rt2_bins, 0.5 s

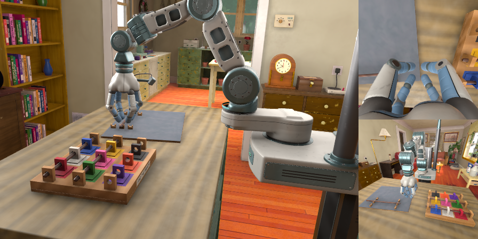R 618 14 87, 0 0 -100, 66 75 0, 27, tips 0 -23 158, 23 0 158, 0 23 158, -23 0 158. Base. Camera 230 978 396, 19 -94 -29, -98 -21 4

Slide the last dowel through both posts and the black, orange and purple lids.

0 155 36 128 128 128 135 212 128 128 128 128 128 128 128 128 128 128 128 128 128 128 128
